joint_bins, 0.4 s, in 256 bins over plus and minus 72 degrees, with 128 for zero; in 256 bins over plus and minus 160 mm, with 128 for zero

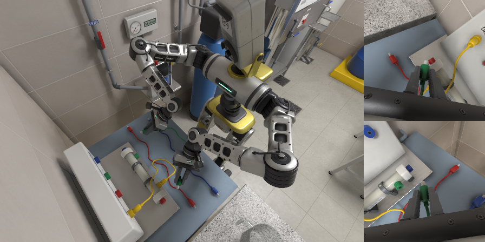R joints 108 30 -124 127 -129 85 135, 445 -161 130, 63 -28 -73, -48 -87 -9, 18. L joints 108 29 -117 118 -124 83 141, 486 139 156, 62 24 -75, 63 -73 28, 19. Torso joints 453. Base. Camera 653 303 911, -40 -42 -82, -76 65 4

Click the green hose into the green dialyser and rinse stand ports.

124 131 123 130 106 109 115 0 127 130 132 123 117 104 111 0 128 128 128 128
